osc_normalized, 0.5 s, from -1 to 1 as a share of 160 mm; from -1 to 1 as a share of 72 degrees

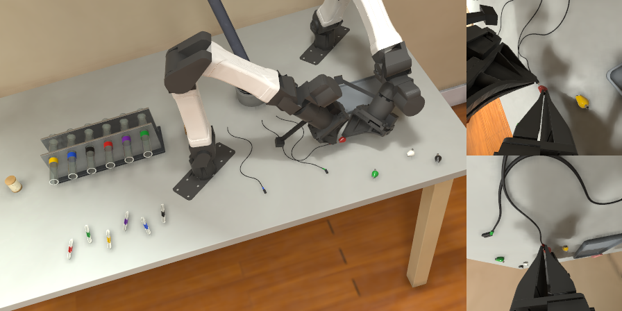R 311 -52 29, 34 50 -80, -81 59 2, 5. L 330 -11 32, -21 -60 -77, -5 80 -60, 4. Camera 829 -808 1126, -50 40 -77, 76 62 -17

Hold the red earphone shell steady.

[0.009, 0.018, 0.000, -0.001, 0.001, 0.006, 1.00, 0.000, 0.000, 0.000, 0.000, 0.000, 0.000, 1.00]
